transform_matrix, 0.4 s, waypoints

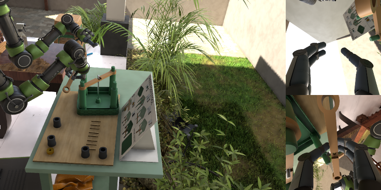R 434 95 200, -35 56 -75, -86 13 49, 15, tips 0 -16 144, 12 16 146, -12 16 146. L 542 251 338, 49 -86 13, 47 14 -87, 38, tips 0 28 145, 12 -27 146, -12 -27 146. Base. Camera 512 -1179 950, 20 81 -56, 98 -17 10
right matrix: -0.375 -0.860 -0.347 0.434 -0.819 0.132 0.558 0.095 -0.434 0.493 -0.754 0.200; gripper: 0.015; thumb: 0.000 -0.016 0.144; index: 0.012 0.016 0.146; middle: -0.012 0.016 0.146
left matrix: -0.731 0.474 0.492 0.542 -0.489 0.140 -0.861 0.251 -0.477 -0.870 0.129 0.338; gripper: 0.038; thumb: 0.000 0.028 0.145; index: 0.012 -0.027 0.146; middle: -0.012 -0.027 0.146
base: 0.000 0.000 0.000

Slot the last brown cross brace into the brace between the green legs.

right matrix: -0.673 -0.569 -0.473 0.507 -0.545 -0.051 0.837 0.117 -0.500 0.821 -0.276 0.282; gripper: 0.000; thumb: 0.000 0.011 0.129; index: 0.012 -0.007 0.136; middle: -0.012 -0.007 0.136
left matrix: -0.731 0.474 0.491 0.542 -0.489 0.140 -0.861 0.251 -0.477 -0.870 0.129 0.338; thumb: 0.000 0.029 0.145; index: 0.012 -0.028 0.146; middle: -0.012 -0.027 0.147
